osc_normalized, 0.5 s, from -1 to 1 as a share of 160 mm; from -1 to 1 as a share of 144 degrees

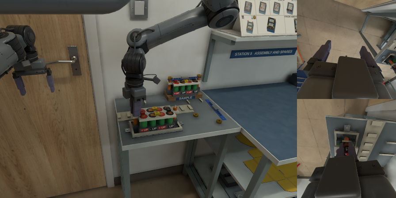R 275 -219 96, 0 0 -100, 98 20 0, 15. L 418 146 174, 0 0 -100, 0 -100 0, 94. Base. Camera -325 -77 507, 83 -27 -49, -30 -95 2

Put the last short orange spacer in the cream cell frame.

[0.001, 0.000, -0.006, 0.000, 0.000, 0.000, 0.36, 0.000, 0.000, 0.000, 0.000, 0.000, 0.000, -1.00, 0.000, 0.000, 0.000]
